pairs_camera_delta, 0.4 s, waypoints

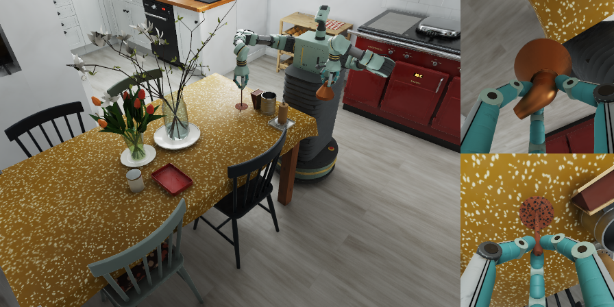R 72 -419 2056, 3 76 64, 93 21 -29, 8, tips 0 -11 146, 11 6 146, -10 6 146. L 570 -403 1882, 2 76 65, -69 -46 56, 22, tips 0 33 145, 11 -6 146, -9 -5 145. Base. Camera 1205, -2 -76 -65

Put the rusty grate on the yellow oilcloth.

R: position x=-4 y=+9 z=+7 rotation rx=+0.2 ry=+0.0 rz=+0.3 grip=-8 thumb thumb_x=+0 thumb_y=+11 thumb_z=-6 index index_x=-14 index_y=-8 index_z=-8 middle middle_x=+14 middle_y=-8 middle_z=-9 | L: position x=+1 y=+0 z=+0 rotation rx=-0.1 ry=-0.1 rz=+0.2 grip=-15 thumb thumb_x=+0 thumb_y=-29 thumb_z=-13 index index_x=-28 index_y=+25 index_z=-27 middle middle_x=+24 middle_y=+18 middle_z=-20 | base forward=+0 left=+0 turn_left=+0.0
